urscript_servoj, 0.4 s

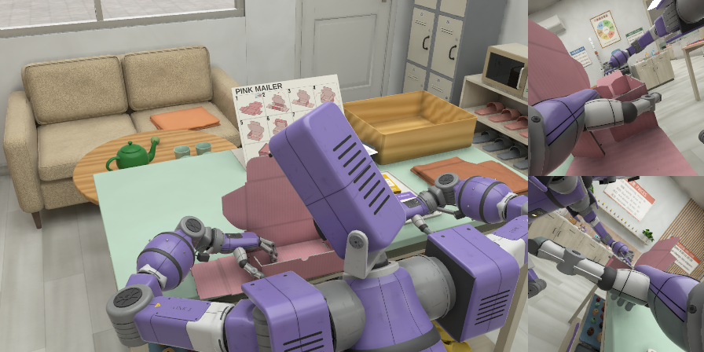R joints 126 81 -101 91 157 -73 -95, 451 -294 840, 3 47 -88, 6 88 47, 50, tips 122 1 31, 23 67 123, 4 66 127, -13 62 120. L joints 106 49 -75 92 136 -62 -60, 491 69 823, -21 -41 -88, -4 91 -42, 32, tips 101 -35 83, 21 -80 126, 1 -84 124, -13 -91 127. Torso joints 256. Base. Camera -485 450 1679, 81 -32 -48, -37 -93 -1
servoj([2.2067, 1.4160, -1.7614, 1.5813, 2.7391, -1.2780, -1.6519]) # right
rq_move(121) # right
set_thumb([0.122, 0.001, 0.031]) # right
set_index([0.023, 0.067, 0.123]) # right
set_middle([0.004, 0.066, 0.127]) # right
set_ring([-0.013, 0.062, 0.120]) # right
servoj([1.8579, 0.8620, -1.3011, 1.6094, 2.3703, -1.0887, -1.0521]) # left
rq_move(171) # left
set_thumb([0.101, -0.035, 0.083]) # left
set_index([0.021, -0.080, 0.126]) # left
set_middle([0.001, -0.084, 0.124]) # left
set_ring([-0.013, -0.091, 0.127]) # left
set_torso([0.256])
set_base([0.000, 0.000, 0.0000])

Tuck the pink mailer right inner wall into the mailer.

servoj([2.2074, 1.3296, -1.7400, 1.7242, 2.7112, -1.0744, -1.5322]) # right
rq_move(172) # right
set_thumb([0.122, 0.001, 0.032]) # right
set_index([0.021, 0.047, 0.115]) # right
set_middle([0.005, 0.044, 0.117]) # right
set_ring([-0.011, 0.043, 0.111]) # right
servoj([1.8588, 0.8372, -1.3341, 1.5729, 2.3461, -1.1036, -1.0205]) # left
rq_move(210) # left
set_thumb([0.100, -0.039, 0.084]) # left
set_index([0.021, -0.081, 0.125]) # left
set_middle([0.000, -0.074, 0.123]) # left
set_ring([-0.014, -0.084, 0.128]) # left
set_base([0.000, 0.000, 0.0002])
